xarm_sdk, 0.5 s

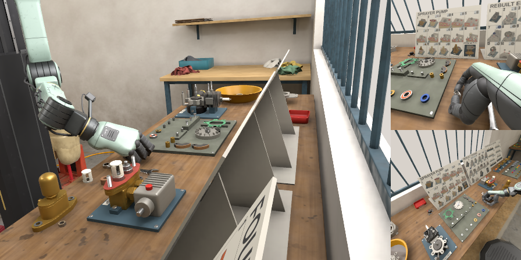R 494 -118 6, 8 61 -79, 99 -11 2, 1, tips 23 40 128, 25 68 131, 9 53 80, -13 50 71. Base. Camera 936 -872 363, -32 89 -32, 95 31 -7
arm.set_servo_cartesian([494.0, -118.1, 6.4, 178.6, -38.1, 84.4])
arm.set_gripper_position(10)
arm.move_thumb(22.5, 40.0, 128.5)
arm.move_index(25.0, 68.0, 131.1)
arm.move_middle(8.5, 53.0, 80.3)
arm.move_ring(-13.5, 50.4, 71.1)
base.move(0.0, 0.0, 0.0)

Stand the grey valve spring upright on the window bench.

arm.set_servo_cartesian([493.8, -117.9, 1.9, 178.5, -38.0, 84.4])
arm.set_gripper_position(2)
arm.move_thumb(22.8, 43.1, 127.5)
arm.move_index(25.5, 64.2, 129.8)
arm.move_middle(8.5, 53.0, 81.2)
arm.move_ring(-13.4, 49.4, 72.6)
